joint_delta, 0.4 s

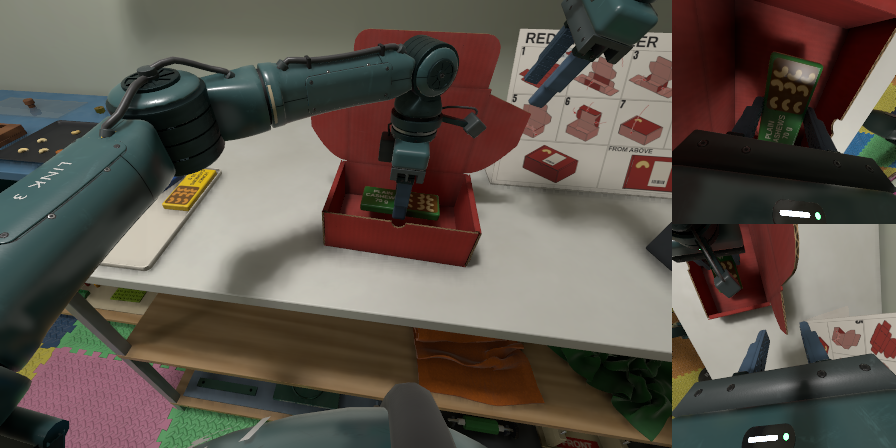R joints 102 29 -71 63 91 -96 -55, 607 -167 243, 26 26 -93, 96 0 27, 44. L joints 94 5 -89 63 94 -94 -32, 533 -5 68, -1 0 -100, -100 0 1, 55. Torso joints 240. Base. Head 12 43. Camera 111 17 393, 72 15 -68, 21 -98 0

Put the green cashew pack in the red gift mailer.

R500500500501500501501500 L454503485506467540501491 B500500500
